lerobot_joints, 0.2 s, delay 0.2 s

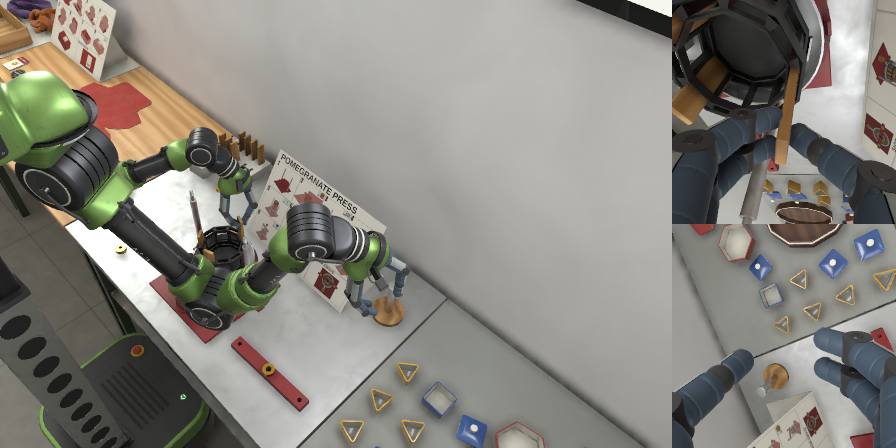R joints 65 32 121 24 -97 149, 354 -713 477, 14 -36 -92, -88 38 -28, 42, tips 0 -30 145, 12 29 147, -12 29 146. L joints -44 17 98 3 -76 -149, 440 -202 227, -22 -30 -93, 92 -37 -10, 2, tips 0 10 144, 12 -9 146, -12 -9 146. Torso joints 736. Base. Camera -144 -953 1291, 53 39 -75, 65 -76 6
{"right_j1.pos": 65.2, "right_j2.pos": 31.8, "right_j3.pos": 120.6, "right_j4.pos": 23.6, "right_j5.pos": -96.6, "right_j6.pos": 149.4, "right_grip.pos": 33, "right_thumb_x.pos": 0.0, "right_thumb_y.pos": -30.3, "right_thumb_z.pos": 145.3, "right_index_x.pos": 11.5, "right_index_y.pos": 29.0, "right_index_z.pos": 146.7, "right_middle_x.pos": -11.5, "right_middle_y.pos": 28.5, "right_middle_z.pos": 146.4, "left_j1.pos": -43.7, "left_j2.pos": 17.2, "left_j3.pos": 97.8, "left_j4.pos": 2.7, "left_j5.pos": -75.8, "left_j6.pos": -149.0, "left_grip.pos": 2, "left_thumb_x.pos": 0.0, "left_thumb_y.pos": 10.4, "left_thumb_z.pos": 144.5, "left_index_x.pos": 11.5, "left_index_y.pos": -9.0, "left_index_z.pos": 146.5, "left_middle_x.pos": -11.5, "left_middle_y.pos": -9.5, "left_middle_z.pos": 146.2, "t1.pos": 736.2, "forward.pos": 0.0, "left.pos": 0.0, "turn_left.pos": 0.0}

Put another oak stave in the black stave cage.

{"right_j1.pos": 65.2, "right_j2.pos": 31.8, "right_j3.pos": 120.6, "right_j4.pos": 23.6, "right_j5.pos": -96.6, "right_j6.pos": 149.4, "right_grip.pos": 33, "right_thumb_x.pos": 0.0, "right_thumb_y.pos": -30.6, "right_thumb_z.pos": 145.3, "right_index_x.pos": 11.5, "right_index_y.pos": 28.6, "right_index_z.pos": 146.5, "right_middle_x.pos": -11.5, "right_middle_y.pos": 28.9, "right_middle_z.pos": 146.5, "left_j1.pos": -43.9, "left_j2.pos": 15.4, "left_j3.pos": 93.2, "left_j4.pos": 2.7, "left_j5.pos": -69.3, "left_j6.pos": -149.2, "left_grip.pos": 0, "left_thumb_x.pos": 0.0, "left_thumb_y.pos": -3.6, "left_thumb_z.pos": 138.4, "left_index_x.pos": 11.5, "left_index_y.pos": 3.9, "left_index_z.pos": 140.6, "left_middle_x.pos": -11.5, "left_middle_y.pos": 1.9, "left_middle_z.pos": 141.6, "t1.pos": 736.2, "forward.pos": -0.1, "left.pos": 0.0, "turn_left.pos": 0.0}
